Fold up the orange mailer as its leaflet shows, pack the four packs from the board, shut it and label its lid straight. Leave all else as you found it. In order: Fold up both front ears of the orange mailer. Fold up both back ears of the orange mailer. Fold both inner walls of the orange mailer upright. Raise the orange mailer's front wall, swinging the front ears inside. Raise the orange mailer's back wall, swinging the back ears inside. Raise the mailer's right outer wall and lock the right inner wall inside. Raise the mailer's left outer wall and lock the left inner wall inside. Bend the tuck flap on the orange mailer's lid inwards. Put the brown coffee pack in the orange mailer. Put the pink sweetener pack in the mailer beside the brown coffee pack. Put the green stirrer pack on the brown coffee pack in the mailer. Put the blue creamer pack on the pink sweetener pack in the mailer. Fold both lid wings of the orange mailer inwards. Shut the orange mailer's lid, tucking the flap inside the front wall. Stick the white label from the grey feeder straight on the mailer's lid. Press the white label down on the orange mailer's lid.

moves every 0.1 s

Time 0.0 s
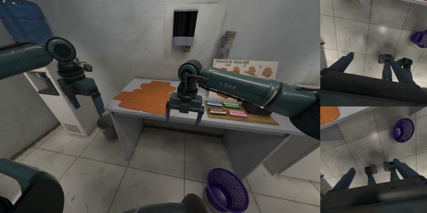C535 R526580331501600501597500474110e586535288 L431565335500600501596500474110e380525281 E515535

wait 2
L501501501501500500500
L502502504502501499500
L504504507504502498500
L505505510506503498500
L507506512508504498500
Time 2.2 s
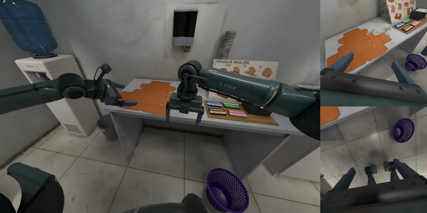C535 R526581331501600501597500474110e586535288 L469560358558546567556537426110e376536277 E515535

L521462500542522506500
L508457512551519517500
L502457513556516523500
L503461506558515526500
L503469498558515528500
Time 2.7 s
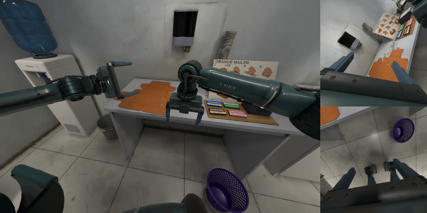C535 R526581331501600501597500474110e586535288 L475539361575505565514596476110e376538276 E515535

L505478491557515530500
L509486478557517531500
L513493465559519531500
L513501458561521531500
L509512457559522530500
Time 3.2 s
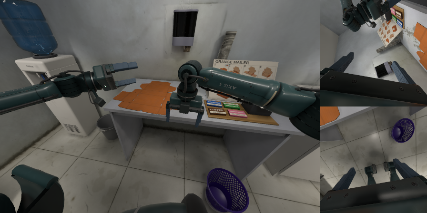C535 R526581331501600501597500474110e586535288 L480533348594495535475561575110e375539275 E515535

L503522458558523529500
L498531461556524528500
L492537466553524527500
L485541472549525527500
L478543477546527527500
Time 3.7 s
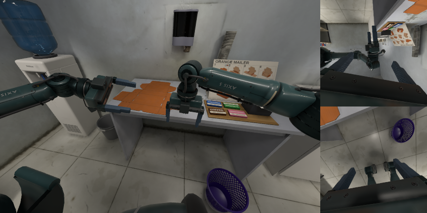C535 R526581331501600501597500474110e586535288 L477549329596527503508461592110e374541272 E515535

L472544482541527527500
L468543487537527526500
L464540491533527526500
L461535495528526525500
L458532497524526524500
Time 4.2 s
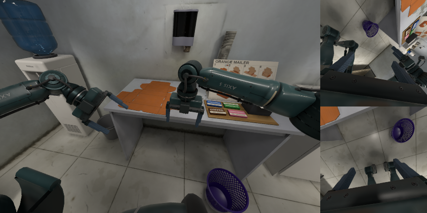C535 R526581331501600501597500474110e586535288 L460570323571570493567435535110e373543269 E515535

L457527498520525523500
L458522500516523522500
L459518501513520521500
L461514501510518519500
L465510500507516517500
